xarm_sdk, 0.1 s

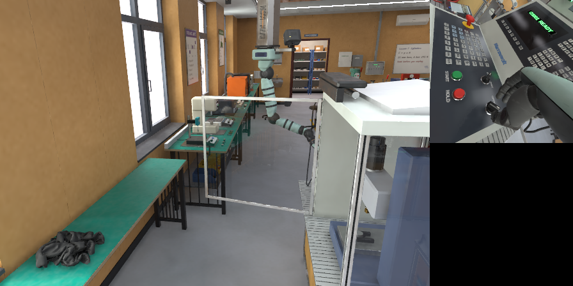R 510 -5 1005, 14 -24 -96, 96 -21 19, 26, tips 15 26 124, 22 67 126, 5 67 125, -11 40 66, -27 38 60. Base. Camera 1352 -2090 1825, -65 70 -30, 74 68 -3
arm.set_servo_cartesian([510.5, -5.4, 1004.9, 168.5, 11.4, 75.3])
arm.set_gripper_position(229)
arm.move_thumb(15.3, 26.3, 124.5)
arm.move_index(22.2, 67.0, 125.8)
arm.move_middle(5.0, 67.4, 125.2)
arm.move_ring(-11.3, 40.3, 66.4)
arm.move_little(-27.1, 37.8, 59.6)
base.move(0.0, 0.0, 0.0)

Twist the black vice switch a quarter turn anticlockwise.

arm.set_servo_cartesian([520.3, -13.1, 989.7, 168.4, 11.3, 75.3])
arm.set_gripper_position(230)
arm.move_thumb(15.3, 25.9, 124.6)
arm.move_index(22.5, 66.1, 125.3)
arm.move_middle(5.0, 67.2, 125.3)
arm.move_ring(-11.3, 40.3, 66.5)
arm.move_little(-27.3, 37.6, 60.0)
base.move(-0.1, 0.2, 0.0)
